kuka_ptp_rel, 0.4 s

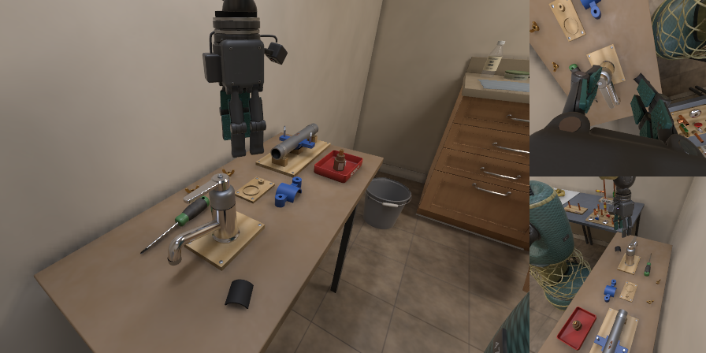R joints 162 9 34 107 -20 -64 166, 615 -11 1033, 1 -1 -100, -81 58 -1, 61. Torso joints 416. Camera 351 297 1199, 49 -70 -52, -82 -58 0

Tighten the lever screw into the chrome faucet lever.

END
